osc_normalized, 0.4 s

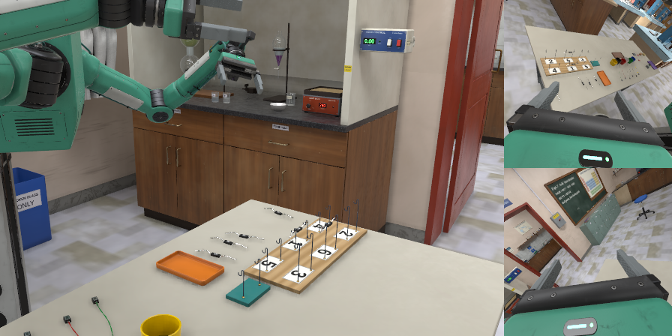R 451 -521 554, 99 -11 -13, -15 -90 -41, 110. L 601 53 361, -4 -87 -50, -96 -11 26, 110. Camera 253 -1374 560, 25 92 -30, 97 -25 1

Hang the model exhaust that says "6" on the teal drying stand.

[0.276, 0.132, 0.088, -0.018, -0.287, 0.221, -1.00, 0.000, 0.000, 0.000, 0.000, 0.000, 0.000, -1.00]
